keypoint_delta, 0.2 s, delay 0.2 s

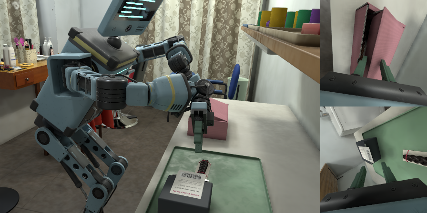R 129 357 744, -12 57 -81, 19 82 54, 44. L 200 368 1235, 54 83 -13, 81 -55 -20, 38. Base. Camera 484, 1 31 95, 100 -4 0

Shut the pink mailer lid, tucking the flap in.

R503524469478470497468479485 L526483493487529502403526522 B500500500
